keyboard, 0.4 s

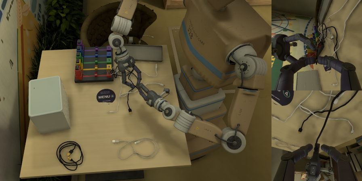R 10 1010 743, 37 83 -41, 74 0 67, 20, tips 0 -18 146, 0 18 147. L 25 1019 726, -62 26 74, 27 96 -11, 1, tips 0 9 130, 0 -9 130. Base. Camera 1124, 1 82 57, 100 -1 0

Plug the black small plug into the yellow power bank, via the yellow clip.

R> d12 f3 s15 i6 l4 x2 L> s1 x1
